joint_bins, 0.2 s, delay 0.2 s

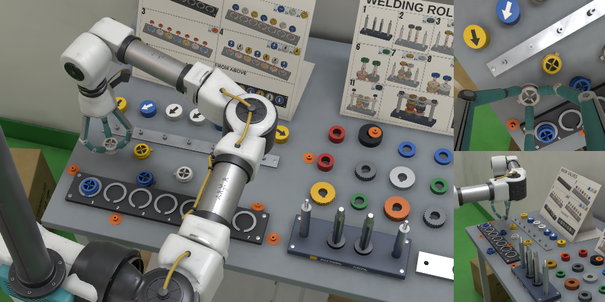R joints 94 1 -86 85 -92 94 43, 444 178 54, 0 0 -100, -77 -64 0, 30, tips 0 -21 199, 18 11 199, -19 11 199. Torso joints 292. Base. Camera -313 -524 1468, 49 26 -83, 41 -91 -4

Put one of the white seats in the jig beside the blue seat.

127 135 129 149 129 128 66 21 128 128 128 128 128 128 128 128 128 128 128 128 128
